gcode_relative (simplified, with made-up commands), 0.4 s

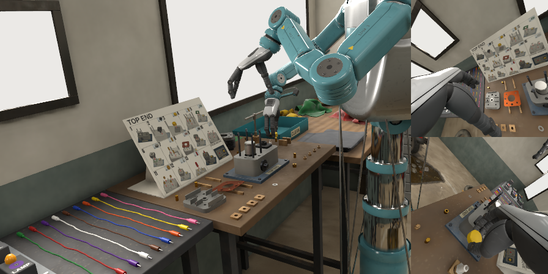R 369 -184 111, 0 0 -100, 37 93 0, 24, tips 16 27 124, 24 66 125, 7 65 125. L 434 118 328, 0 0 -100, -100 0 0, 96, tips 15 12 123, 21 -106 124, 4 -106 125. Base. Camera 410 1212 498, 16 -95 -26, -99 -14 -10

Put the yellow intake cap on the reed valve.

T1 G91 G1 X35.1 Y47.7 Z13.0 A0.4 B0.0 C-6.6 S9.8
